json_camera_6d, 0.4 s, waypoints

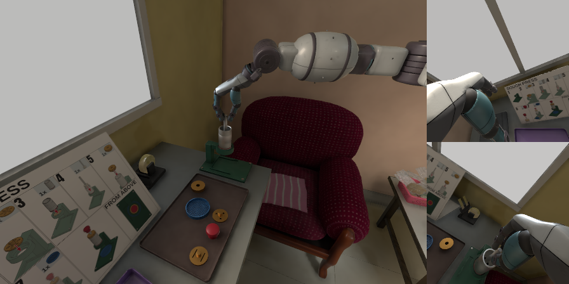R 51 -100 774, 0 85 53, -90 -23 36, 10, tips 22 43 153, 33 73 154, 9 74 155. L -276 20 124, 1 85 53, 99 7 -12, 119, tips 22 14 152, 30 -130 154, 6 -130 154. Camera 584, -1 -85 -53
{"right": {"position": [0.051, -0.100, 0.774], "rotation": [-0.429, 0.479, -0.766, -0.903, -0.231, 0.362], "gripper": 0.010, "thumb": [0.022, 0.043, 0.153], "index": [0.033, 0.073, 0.154], "middle": [0.009, 0.074, 0.155]}, "left": {"position": [-0.276, 0.020, 0.124], "rotation": [0.140, -0.528, 0.837, 0.990, 0.068, -0.122], "gripper": 0.119, "thumb": [0.022, 0.014, 0.152], "index": [0.030, -0.130, 0.154], "middle": [0.006, -0.130, 0.154]}}

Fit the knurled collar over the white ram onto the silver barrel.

{"right": {"position": [0.051, -0.099, 0.774], "rotation": [-0.429, 0.479, -0.766, -0.903, -0.231, 0.362], "gripper": 0.025, "thumb": [0.022, 0.036, 0.153], "index": [0.034, 0.081, 0.154], "middle": [0.009, 0.081, 0.155]}, "left": {"position": [-0.276, 0.020, 0.124], "rotation": [0.140, -0.528, 0.837, 0.990, 0.068, -0.122], "gripper": 0.119, "thumb": [0.022, 0.014, 0.152], "index": [0.030, -0.130, 0.154], "middle": [0.006, -0.130, 0.154]}}
